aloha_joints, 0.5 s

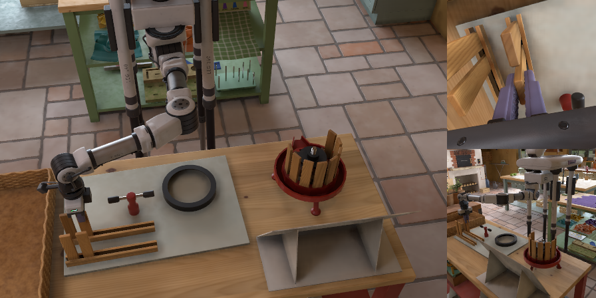R joints -8 96 93 80 84 88 16, 743 -320 143, 0 -1 -100, -100 -3 0, 10. Torso joints 677. Base. Camera 1698 -50 1439, -66 11 -74, 16 99 0
[-0.137, 1.672, 1.617, 1.402, 1.462, 1.537, 0.282, 0.09, 0.677, 0.000, 0.000, 0.000]

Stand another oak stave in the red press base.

[-0.135, 1.716, 1.560, 1.387, 1.429, 1.602, 0.287, 0.00, 0.676, 0.000, 0.000, 0.000]
